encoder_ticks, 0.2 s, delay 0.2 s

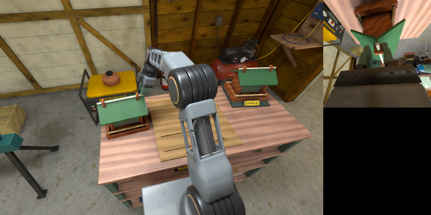R joints -6 37 75 21 69 84, 595 121 1099, -2 34 -94, -100 -8 0, 29. Torso joints 574. Base. Head -12 48. Camera 17 150 1600, 65 -14 -74, -21 -98 0
1979,2465,2904,2291,2830,2998,29,574,0,0,2048,1911,2595

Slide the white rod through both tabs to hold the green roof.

2052,2455,2865,2282,2901,2950,70,574,0,0,2048,1912,2595
